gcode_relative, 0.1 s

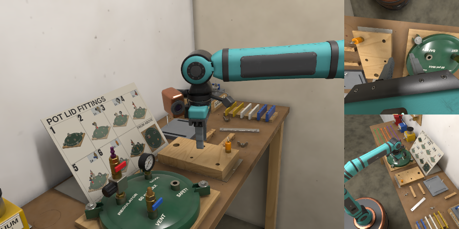R 464 379 1042, 0 1 -100, -66 75 0, 42. Camera -115 829 1429, 79 -48 -37, -55 -83 -8

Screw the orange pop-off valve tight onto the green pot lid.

G91 G1 X7.3 Y-22.3 Z-3.0 A0.0 B-0.1 C8.2 S41.8
